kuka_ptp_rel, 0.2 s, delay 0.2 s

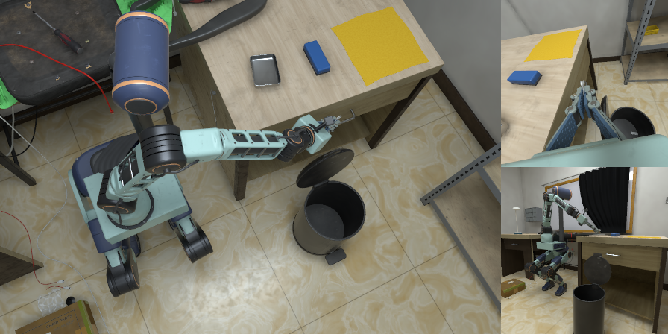R joints -59 22 20 103 -111 -20 -92, 88 673 807, -23 78 -58, 96 28 0, 2. Torso joints 42. Camera 508 117 2010, -31 20 -93, 43 90 5

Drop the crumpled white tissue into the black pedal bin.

PTP_REL {A1 3.53, A2 3.87, A3 1.19, A4 -0.95, A5 4.45, A6 1.94, A7 -6.13}
GRIP(0.0)
